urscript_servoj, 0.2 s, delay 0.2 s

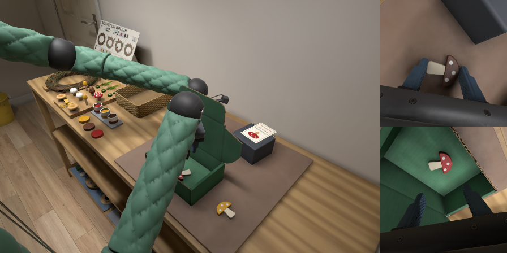R joints 0 24 1 124 40 -105 147, 593 -324 124, 20 26 -95, -79 62 0, 66. L joints 62 -1 -87 61 65 -53 -5, 836 -310 30, 17 -40 -90, -93 -37 0, 55. Torso joints 862. Base. Camera 152 -694 643, 64 49 -59, 60 -80 0
servoj([-0.0024, 0.4221, 0.0248, 2.1602, 0.7008, -1.8328, 2.5595]) # right
rq_move(102) # right
servoj([1.0741, -0.0137, -1.5220, 1.0609, 1.1376, -0.9245, -0.0948]) # left
rq_move(128) # left
set_torso([0.862])
set_base([0.000, 0.000, 0.0000])

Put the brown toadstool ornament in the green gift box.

servoj([1.0748, -0.0103, -1.5221, 1.0671, 1.1364, -0.9262, -0.0920]) # left
rq_move(151) # left
set_base([0.000, 0.000, -0.0001])
